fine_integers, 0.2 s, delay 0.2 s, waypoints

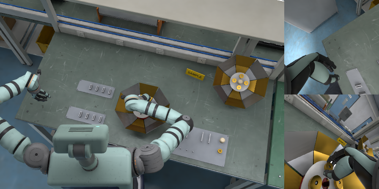R 441 -210 110, 0 2 -100, 68 -73 -1, 18, tips 12 23 104, 20 53 105, 5 53 105. L 429 321 216, -1 -60 -80, 15 -80 59, 16, tips 13 -25 105, 20 -54 105, 6 -54 106. Base. Camera -234 -222 1718, 41 1 -91, 0 -100 -1
44092,-21001,10983,-29090,-11527,-150,1777,1237,2275,10426,2011,5310,10511,457,5315,10464,42879,32138,21638,24988,1850,-774,1646,1257,-2491,10470,2028,-5386,10537,557,-5407,10571,0,0,0

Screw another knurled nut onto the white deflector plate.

44092,-21001,10983,-30412,-7852,-30,1645,1234,2264,10422,1983,5389,10494,447,5366,10406,42841,32039,21713,24928,1798,-702,1597,1172,-2538,10477,2024,-5309,10541,555,-5368,10572,3,4,1
